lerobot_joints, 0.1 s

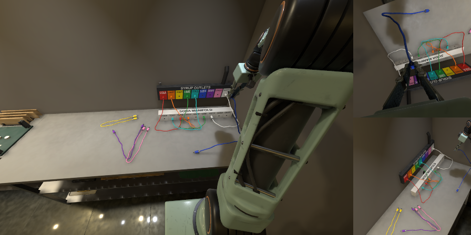R joints 11 14 -20 94 17 57 -36, 532 -213 397, 33 0 -94, 2 100 1, 14. Torso joints 416. Base. Head -4 44. Camera 2 129 756, 72 -5 -69, -7 -100 0
{"j1.pos": 11.2, "j2.pos": 14.2, "j3.pos": -19.6, "j4.pos": 93.7, "j5.pos": 16.9, "j6.pos": 57.0, "j7.pos": -35.8, "grip.pos": 10, "t1.pos": 416.0, "forward.pos": 0.0, "left.pos": 0.0, "turn_left.pos": 0.0, "pan.pos": -4.0, "tilt.pos": 43.9}

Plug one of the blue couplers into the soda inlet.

{"j1.pos": 14.9, "j2.pos": 17.2, "j3.pos": -17.6, "j4.pos": 99.5, "j5.pos": 24.0, "j6.pos": 45.7, "j7.pos": -44.4, "grip.pos": 0, "t1.pos": 416.0, "forward.pos": 0.0, "left.pos": 0.0, "turn_left.pos": 0.0, "pan.pos": -3.8, "tilt.pos": 44.1}
